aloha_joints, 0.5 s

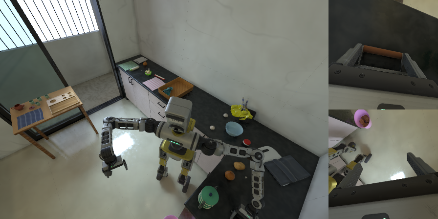R joints 103 68 -85 111 102 -94 -3, 412 -282 283, 11 13 -99, 74 -67 0, 110. L joints 95 108 -130 90 132 -31 -69, 311 560 31, 57 -19 -80, -31 -95 0, 99. Torso joints 480. Base. Camera 592 134 1217, -64 -28 -72, -41 91 0
[1.660, 1.887, -2.271, 1.563, 2.311, -0.535, -1.212, 0.90, 1.803, 1.184, -1.491, 1.935, 1.775, -1.642, -0.058, 1.00, 0.480, 0.000, 0.000, 0.000]

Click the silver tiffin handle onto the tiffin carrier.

[1.705, 1.879, -2.349, 1.546, 2.356, -0.521, -1.282, 0.81, 1.803, 1.184, -1.491, 1.935, 1.775, -1.642, -0.058, 1.00, 0.480, 0.000, 0.000, 0.000]
